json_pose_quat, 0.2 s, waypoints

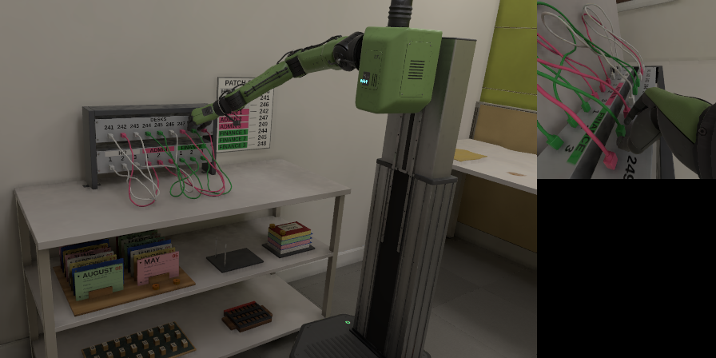R 415 -701 968, 7 -77 -63, 100 9 0, 14, tips 15 27 124, 15 68 125, 7 44 71, -10 40 65. Base. Camera 1039 1069 1352, -46 -83 -30, -88 47 7
{"arm": {"position": [0.415, -0.701, 0.968], "rotation": [0.317, 0.608, 0.667, -0.290], "gripper": 0.014, "thumb": [0.015, 0.027, 0.124], "index": [0.015, 0.068, 0.125], "middle": [0.007, 0.044, 0.071], "ring": [-0.010, 0.040, 0.065]}, "base": [0.000, 0.000, 0.000]}

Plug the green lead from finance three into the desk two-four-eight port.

{"arm": {"position": [0.414, -0.677, 0.981], "rotation": [0.312, 0.613, 0.651, -0.321], "gripper": 0.017, "thumb": [0.015, 0.024, 0.124], "index": [0.015, 0.069, 0.125], "middle": [0.007, 0.044, 0.073]}}
